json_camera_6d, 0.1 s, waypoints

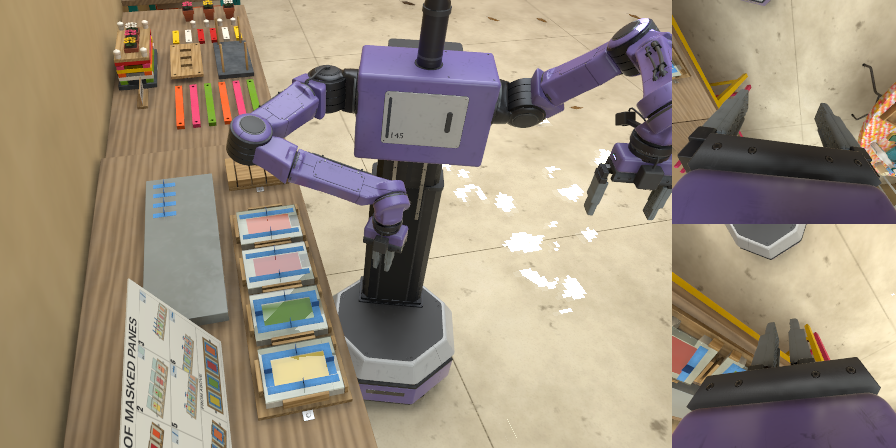R 115 96 1354, -2 73 68, 93 27 -26, 18. L 509 -29 977, -2 73 68, 99 8 -6, 94. Base. Camera 1054, 2 -73 -68
{"right": {"position": [0.115, 0.096, 1.354], "rotation": [0.375, -0.626, 0.684, 0.927, 0.269, -0.262], "gripper": 0.018}, "left": {"position": [0.509, -0.029, 0.977], "rotation": [0.098, -0.674, 0.732, 0.995, 0.084, -0.056], "gripper": 0.094}, "base": [0.000, 0.000, 0.000]}

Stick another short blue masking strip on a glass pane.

{"right": {"position": [0.116, 0.096, 1.354], "rotation": [0.374, -0.624, 0.686, 0.927, 0.268, -0.262], "gripper": 0.018}, "left": {"position": [0.510, -0.029, 0.977], "rotation": [0.098, -0.674, 0.733, 0.995, 0.084, -0.055], "gripper": 0.094}, "base": [-0.060, 0.005, -0.172]}
